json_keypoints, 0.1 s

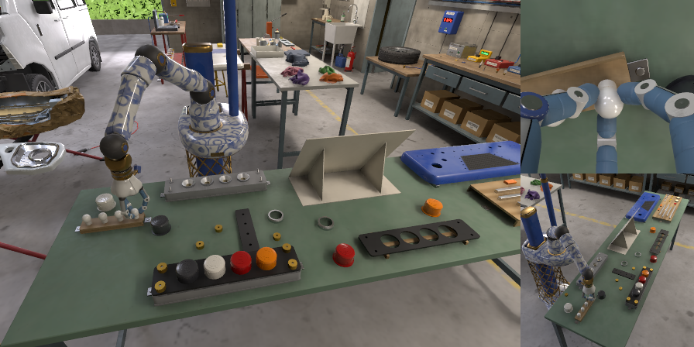R 542 -270 50, 0 -1 -100, 70 71 -1, 18, tips 0 -16 146, 15 9 146, -15 8 146. Base. Camera 1321 2 700, -81 17 -57, 20 98 1
{"arm": {"points": [541.4, -268.1, 170.1, 528.5, -283.1, 50.3, 555.3, -255.9, 50.0], "thumb": [0.0, -16.2, 145.6], "index": [15.4, 9.4, 145.7], "middle": [-15.0, 8.0, 145.9]}, "base": [0.0, 0.0, 0.000]}

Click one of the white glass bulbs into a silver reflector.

{"arm": {"points": [541.5, -268.1, 174.1, 533.8, -277.9, 54.1, 550.2, -261.2, 54.0], "thumb": [0.0, 2.8, 135.5], "index": [-8.9, -5.3, 129.4], "middle": [10.3, -5.4, 128.6]}}
